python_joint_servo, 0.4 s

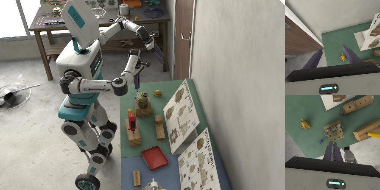R joints 92 2 -83 90 -88 98 105, 390 59 201, 0 -2 -100, -28 -96 2, 8. L joints 102 66 -87 117 -108 84 60, 524 318 279, 53 8 -85, 16 -99 0, 90. Torso joints 349. Base. Camera 777 -1526 1456, -17 76 -63, 98 18 -4
right.servo_j([1.599, 0.043, -1.456, 1.577, -1.541, 1.702, 1.826])
right.gripper.move(0.008)
left.servo_j([1.773, 1.152, -1.522, 2.042, -1.879, 1.459, 1.051])
left.gripper.move(0.090)
torso.move(0.349)
base.move(0.000, 0.000, 0.000)

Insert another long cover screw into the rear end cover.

right.servo_j([1.583, 0.048, -1.467, 1.589, -1.558, 1.682, 1.804])
right.gripper.move(0.000)
left.servo_j([1.773, 1.153, -1.522, 2.042, -1.879, 1.458, 1.051])
